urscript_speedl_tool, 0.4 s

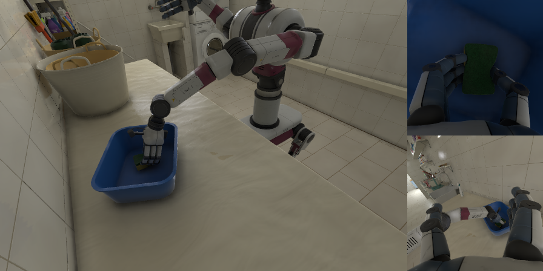R -91 72 873, -18 7 -98, -97 16 19, 126, tips 0 -75 145, 23 74 147, 0 74 147, -23 74 147. L -274 555 574, -40 89 -20, -44 0 90, 43, tips 0 35 145, 23 -24 146, 0 -26 146, -23 -26 147. Camera 591, -5 62 78, 100 8 0

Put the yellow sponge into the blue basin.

speedl(in_tool([0.000, 0.000, 0.000, 0.00, 0.00, 0.00]), a=5) # right
rq_move(0) # right
set_thumb([0.000, 0.000, 0.000]) # right
set_index([0.000, 0.000, 0.000]) # right
set_middle([0.000, 0.000, 0.000]) # right
set_ring([0.000, 0.000, 0.000]) # right
speedl(in_tool([0.009, 0.001, -0.016, 0.00, 0.00, 0.00]), a=5) # left
rq_move(76) # left
set_thumb([0.000, 0.061, 0.000]) # left
set_index([0.000, -0.071, 0.002]) # left
set_middle([0.000, -0.070, 0.000]) # left
set_ring([0.000, -0.073, 0.001]) # left
